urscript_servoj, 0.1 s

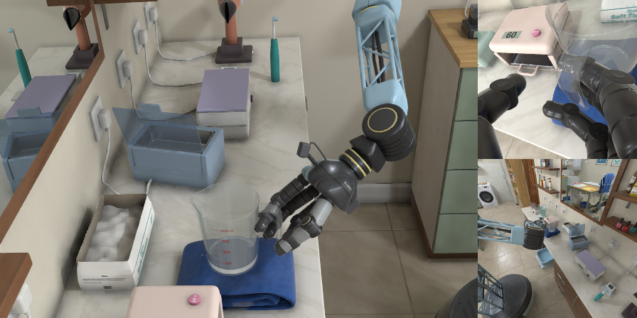R joints 36 101 61 117 -1 -54 28, 735 288 148, 76 42 -51, 26 -90 -35, 57, tips 0 -52 176, 30 7 180, 0 29 178, -30 -8 165. Torso joints 736. Camera 721 1110 872, 8 -83 -56, -100 -5 -6
servoj([0.6274, 1.7657, 1.0645, 2.0464, -0.0095, -0.9510, 0.4812])
rq_move(159)
set_thumb([0.000, -0.052, 0.176])
set_index([0.030, 0.007, 0.180])
set_middle([0.000, 0.029, 0.178])
set_ring([-0.030, -0.008, 0.165])
set_torso([0.736])

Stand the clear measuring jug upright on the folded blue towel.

servoj([0.6295, 1.7652, 1.0635, 2.0477, -0.0102, -0.9494, 0.4813])
set_index([0.030, 0.012, 0.179])
set_middle([0.000, 0.028, 0.178])
set_ring([-0.030, -0.004, 0.167])
